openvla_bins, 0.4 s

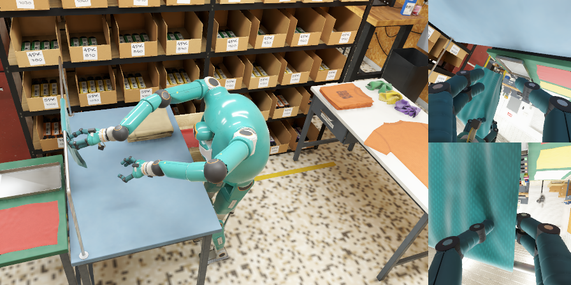R -644 -13 1643, -99 12 12, 0 73 -68, 13, tips 0 -17 145, 12 13 146, -12 14 146. L -431 129 1726, -83 7 56, -23 86 -46, 44, tips 0 31 145, 12 -30 147, -12 -30 146. Base. Camera 2279, 10 -75 -65

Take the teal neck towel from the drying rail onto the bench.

130 129 126 129 126 127 99 128 126 128 128 131 128 128 132 128 128 128 128 128 128 128 90 128 128 128 128 128 128 128 128 128 128 128 128
